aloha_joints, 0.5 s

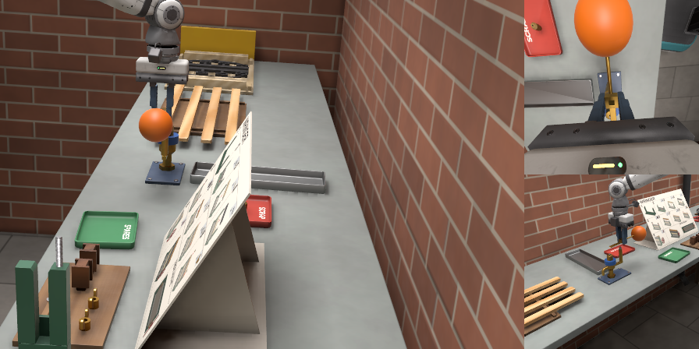R joints -44 32 81 -1 68 122, 495 410 164, 1 -2 -100, -98 -21 0, 21. Torso joints 452. Camera 1023 -1226 636, -16 93 -33, 98 20 7
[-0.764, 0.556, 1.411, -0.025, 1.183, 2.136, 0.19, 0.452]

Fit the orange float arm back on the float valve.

[-0.760, 0.583, 1.401, -0.007, 1.150, 2.126, 0.00, 0.452]
